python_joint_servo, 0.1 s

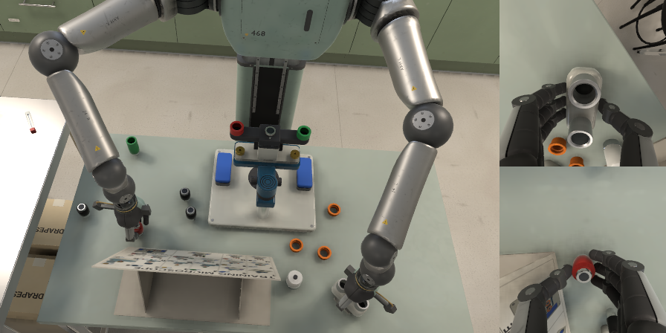R joints 85 53 -122 92 -54 -4 -52, 483 -371 40, -1 0 -100, -100 -1 1, 30, tips 0 -24 145, 23 19 146, 0 24 147, -23 19 146. L joints 82 18 -126 49 -54 17 -96, 646 244 37, 0 -1 -100, 70 -72 0, 41, tips 0 29 144, 23 -30 146, 0 -30 146, -23 -30 146. Torso joints 786. Base. Camera 983 -72 1182, -54 2 -84, -5 100 5
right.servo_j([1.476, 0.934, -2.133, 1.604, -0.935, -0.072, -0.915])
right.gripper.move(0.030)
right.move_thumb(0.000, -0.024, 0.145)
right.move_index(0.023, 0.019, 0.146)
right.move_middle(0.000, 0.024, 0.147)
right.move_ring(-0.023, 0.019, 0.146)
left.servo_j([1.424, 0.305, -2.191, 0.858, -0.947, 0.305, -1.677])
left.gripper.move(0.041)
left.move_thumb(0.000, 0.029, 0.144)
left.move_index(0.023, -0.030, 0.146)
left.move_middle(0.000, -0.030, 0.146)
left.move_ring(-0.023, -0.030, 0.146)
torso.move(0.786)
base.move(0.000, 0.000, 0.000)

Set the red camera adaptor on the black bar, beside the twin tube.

right.servo_j([1.476, 0.933, -2.132, 1.606, -0.936, -0.073, -0.914])
right.gripper.move(0.015)
right.move_thumb(0.000, -0.020, 0.144)
right.move_middle(0.000, 0.018, 0.146)
left.servo_j([1.426, 0.308, -2.190, 0.863, -0.948, 0.302, -1.675])
left.gripper.move(0.027)
left.move_thumb(0.000, -0.007, 0.127)
left.move_index(0.023, -0.006, 0.138)
left.move_middle(0.000, -0.008, 0.140)
left.move_ring(-0.023, -0.006, 0.139)
